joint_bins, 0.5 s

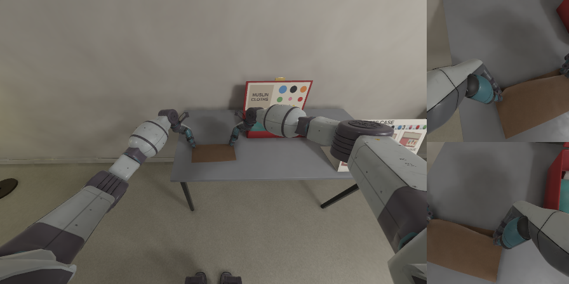R joints 80 32 -95 64 98 -54 41, 756 -119 25, -52 43 -74, 82 1 -57, 0, tips 19 47 154, 27 61 154, 9 56 78. L joints 51 23 -36 67 57 -82 36, 741 131 24, -51 -45 -73, -82 -1 58, 0, tips 20 -51 154, 25 -67 156, 9 -56 81. Torso joints 554. Base. Head 0 48. Camera 127 0 732, 67 0 -74, 0 -100 0

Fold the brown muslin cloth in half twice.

127 126 129 123 129 127 125 1 128 128 128 128 128 128 128 128 128 128 128 128 127 128 128 128 1 128 128 128 128 128 128 128 128 128 128 128 128 128 128 128
